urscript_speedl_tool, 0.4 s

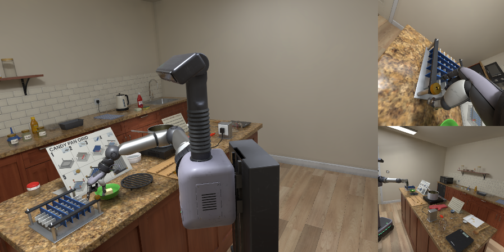R -453 564 1039, 0 100 0, -91 0 -42, 32, tips 12 14 105, 13 82 106, 6 36 62, -8 34 55. Base. Camera 657, -2 26 97, 100 8 0

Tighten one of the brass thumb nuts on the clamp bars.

speedl(in_tool([0.000, 0.004, 0.001, 0.01, 0.00, 0.00]), a=5)
rq_move(167)
set_thumb([0.000, 0.002, -0.002])
set_index([0.000, -0.026, 0.000])
set_middle([-0.003, 0.000, 0.000])
set_ring([0.000, 0.001, 0.004])
set_base([0.000, 0.000, 0.000])
